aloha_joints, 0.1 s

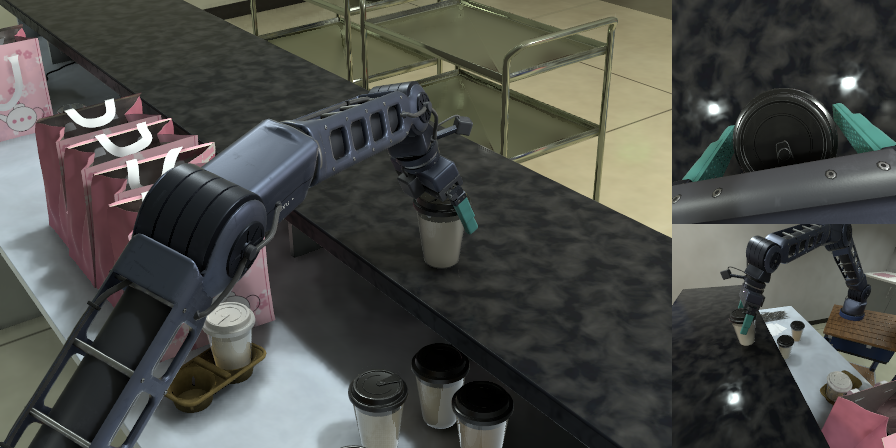R joints -59 46 20 57 -28 57 -145, 542 834 1140, 29 31 -91, 72 -69 0, 110. Camera 698 -558 1884, -21 85 -48, 98 21 -5
[-1.028, 0.801, 0.343, 1.000, -0.497, 1.003, -2.537, 1.00]

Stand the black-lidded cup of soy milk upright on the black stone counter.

[-1.027, 0.798, 0.344, 1.001, -0.496, 1.005, -2.537, 1.00]
